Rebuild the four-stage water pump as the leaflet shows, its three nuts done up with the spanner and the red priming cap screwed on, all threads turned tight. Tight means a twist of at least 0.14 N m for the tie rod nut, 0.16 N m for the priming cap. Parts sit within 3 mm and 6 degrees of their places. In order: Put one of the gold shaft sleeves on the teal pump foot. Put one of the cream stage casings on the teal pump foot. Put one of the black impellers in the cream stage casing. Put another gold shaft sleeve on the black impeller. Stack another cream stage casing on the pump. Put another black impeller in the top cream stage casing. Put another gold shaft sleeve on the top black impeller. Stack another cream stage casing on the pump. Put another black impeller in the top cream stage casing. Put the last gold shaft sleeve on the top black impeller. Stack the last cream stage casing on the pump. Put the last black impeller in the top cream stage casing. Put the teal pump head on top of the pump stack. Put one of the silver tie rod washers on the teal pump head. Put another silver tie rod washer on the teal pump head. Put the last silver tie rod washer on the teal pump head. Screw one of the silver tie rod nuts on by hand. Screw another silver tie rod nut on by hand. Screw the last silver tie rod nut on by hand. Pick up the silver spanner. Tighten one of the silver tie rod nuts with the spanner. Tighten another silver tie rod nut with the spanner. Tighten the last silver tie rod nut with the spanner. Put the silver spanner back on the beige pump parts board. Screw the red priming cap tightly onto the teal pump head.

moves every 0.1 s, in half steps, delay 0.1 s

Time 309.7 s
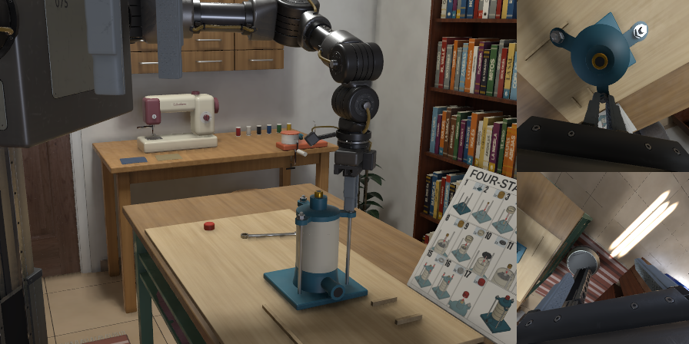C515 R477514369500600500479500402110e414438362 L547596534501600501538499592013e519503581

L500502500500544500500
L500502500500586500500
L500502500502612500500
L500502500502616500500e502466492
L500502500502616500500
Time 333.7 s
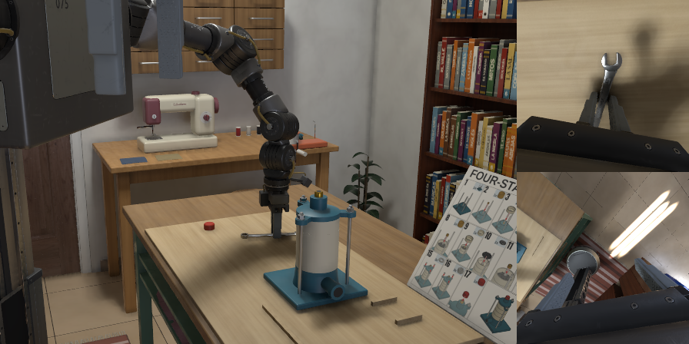C515 R477514370500600500479500402110e414438362 L511642613500600500515500401022e482522633

hold
hold
L500504500500500500497
hold
L500504500500500500497
hold
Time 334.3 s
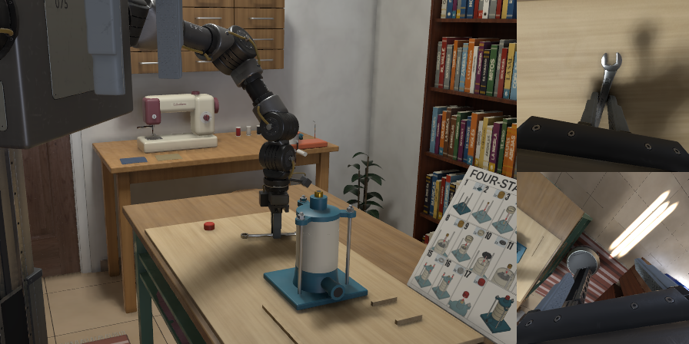C515 R477514369500600500479500402110e414438362 L511642613500600500515500401019e482523633

L500504500500500500497
hold
L500504500500498500497
hold
hold
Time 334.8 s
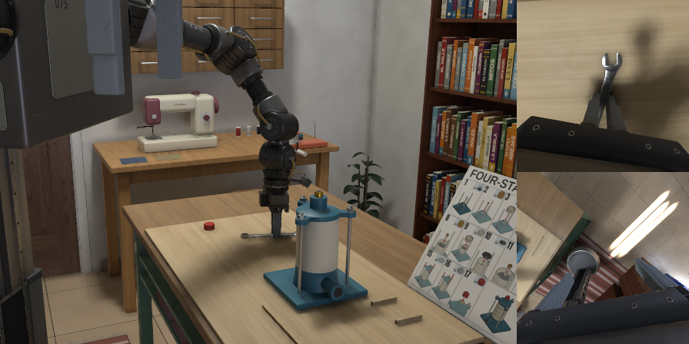C515 R477514369500600500479500402110e414438362 L511642613500600500515500401014e482523633

L500504500500500500496
L500504500500500500508
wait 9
L500482500500498500500
L500460500500494500500
L502440496500482500500e480458524
L504438492500470500500e484456520
L506438490500462500500
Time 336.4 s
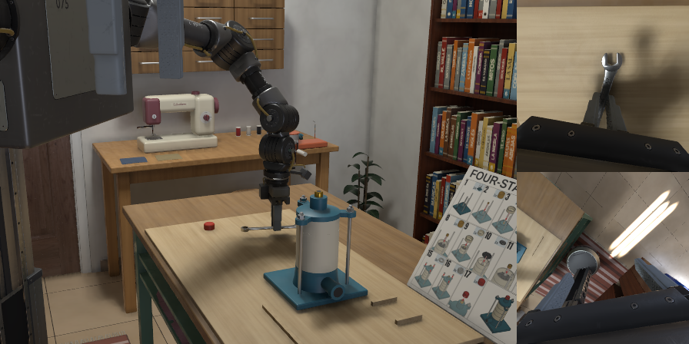C515 R477514370500600500479500402110e414438362 L511635613500600500521500402014e479519635

L508444490500460500500
L510444490500460500500
L512446492500460502500
L514446494498460502500
L516446494500460500500
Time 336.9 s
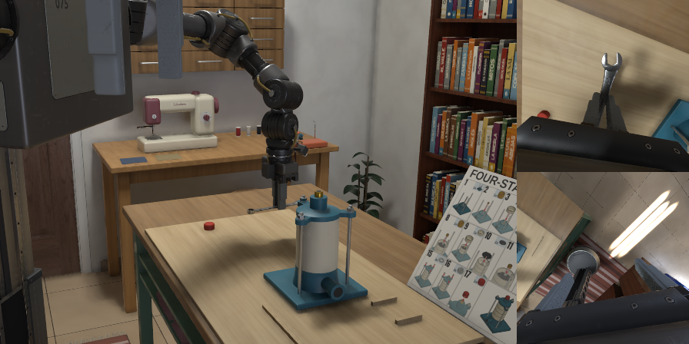C515 R477514370500600500479500402110e414438362 L514619610500600500555500417014e476511639

L514446494500460500500
L516446496500460500500
L518444496500460500500
L520446498500460502500
L520446500500458502500
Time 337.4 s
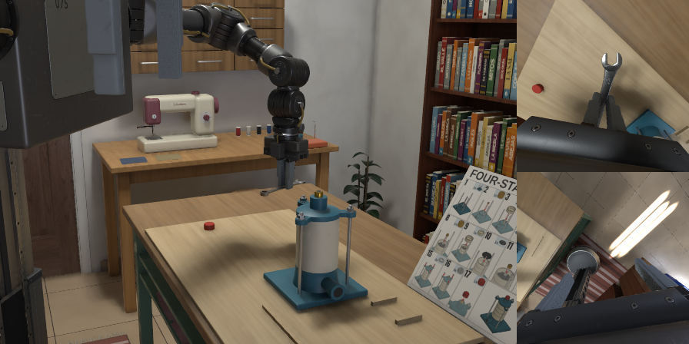C515 R477514370500600500479500402110e414438362 L517606609501600500578499438014e474507640

L522448498500458500500
L524456492500460500500
L526464484500460500500
L532472472500460500500
Re500496504 L535480462500460500500e538484475
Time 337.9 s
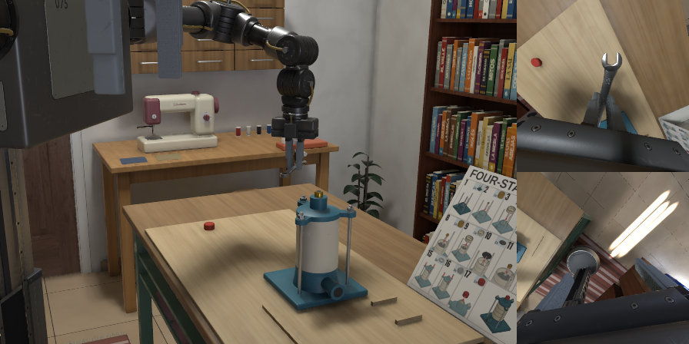C515 R477514370500600500479500402110e414438362 L523593608500600500595500470014e476504639

L537490453500460502500
L541496447500460500500
L541502445500460500500e551488461
L539502447500460500500e551482461
Re500492502 L539500449500460500500e549476457
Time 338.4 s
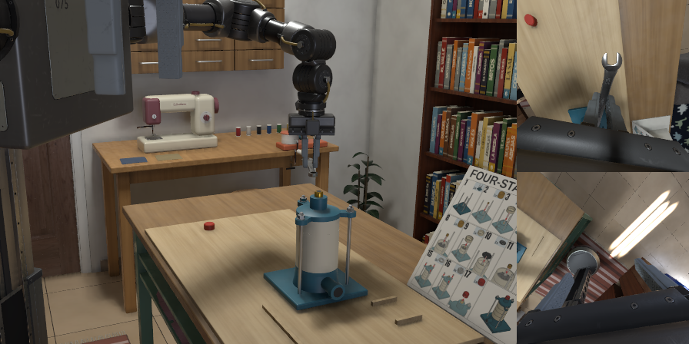C515 R477514370500600500479500402110e414438362 L533590595500600500600500508014e490501629

L539502449500460500500e547482455
L539504453500460500500e543488455
L541500453500460500500
L539500455500460498500
L537502455500460498500
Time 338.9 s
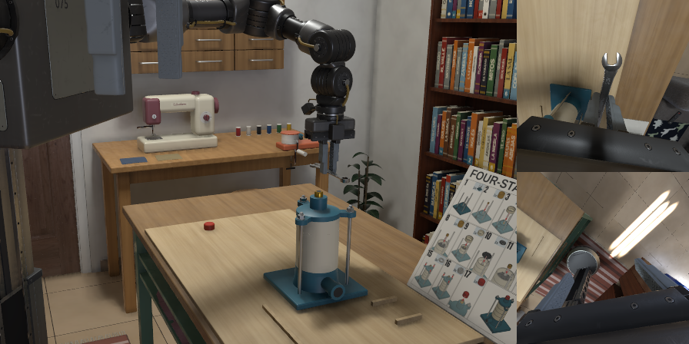C515 R477514369500600500479500402110e414438362 L542590584500600500592500539014e499499620

L535502456500460500500
L535502458498460500500e531484456
L535502460500458500500
L533500462500460498500
L531502462500460500500
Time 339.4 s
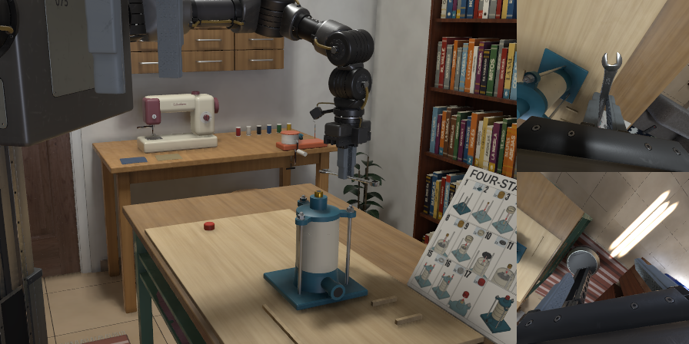C515 R477514370500600500479500402110e414438362 L551590573500600500573500568014e507499608

L531500462500460500500
L529500464500460500500e521494456
L527500464500460498500e519486460
L526500466500460498500e517490460
L524502466500460500500e517498458
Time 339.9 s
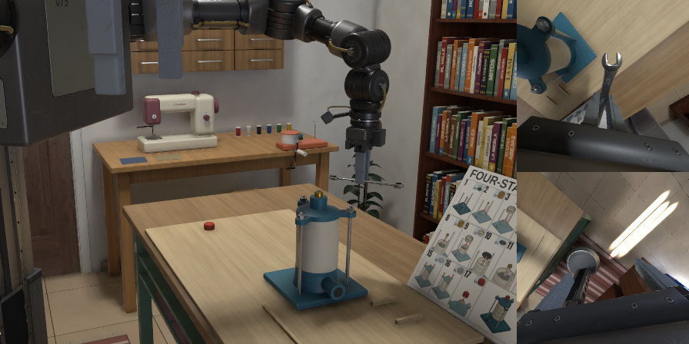C515 R477514370500600500479500402110e414438362 L559590564500600500545500589014e513499598

L522502468500460500500e515500460
L520500466500460500500
L518502468500460500500
L516502468500460500500e512500466
L516502468500460500500e513492464
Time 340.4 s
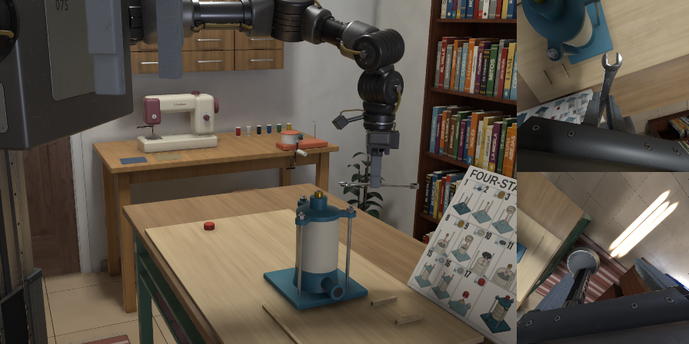C515 R477514370500600500479500402110e414439362 L564590556500600500511500599014e517501588

L514502468500460500500e512492466
L512500466498460498500e508496468
Re498492504 L510502468500460498500
L504514470500466500500
L498528474500474500500
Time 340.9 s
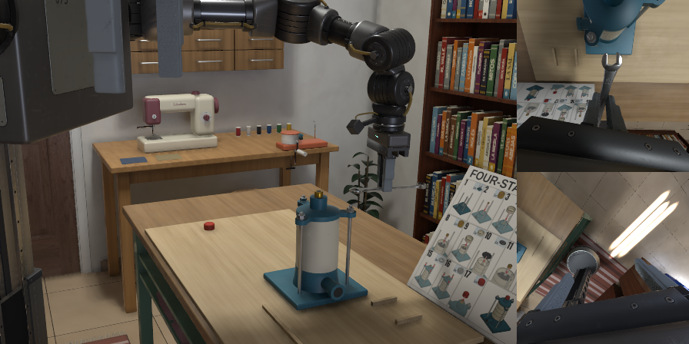C515 R477514369500600500479500402110e414437362 L568590548501600500476500597014e520501579

L496526480500484500500
L494528490
L496518496
hold
hold
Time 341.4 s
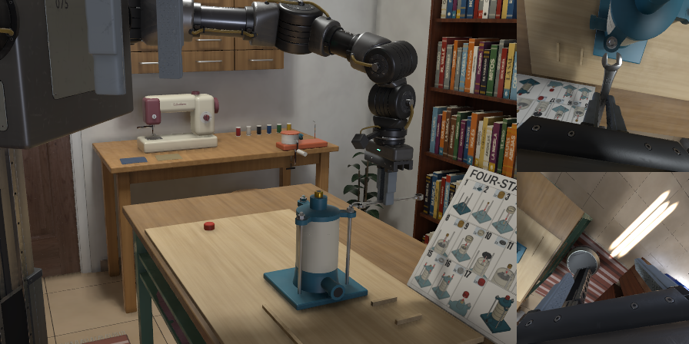C515 R477514369500600500479500402110e414438362 L567596543500600500463500593014e520507575

hold
L492502494e498486504
L484500488
L480500486
L482500490
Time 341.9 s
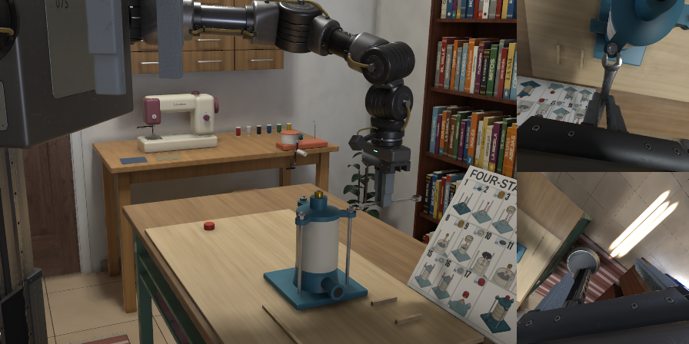C515 R477514370500600500479500402110e414438362 L565596542500600500464500593014e520506576

L486502492
L492502492498504500500
L498502488500518500500
L504502482500532500500
L506502478500538500500
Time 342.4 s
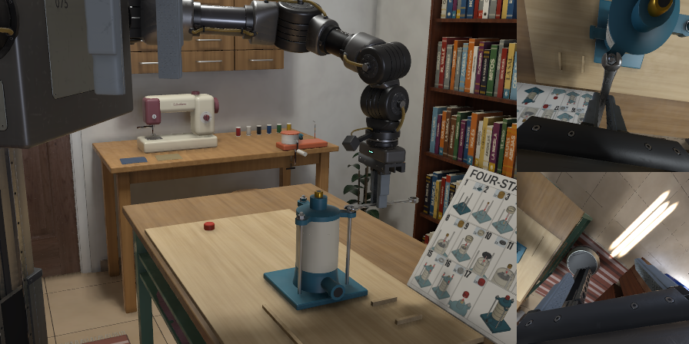C515 R477514370500600500479500402110e414438362 L563596539500600500474500597014e520505575

L504502476500540500500
L502500474500542500500
L500500474500542500500
L498500474500540500500
L498500476498540500500
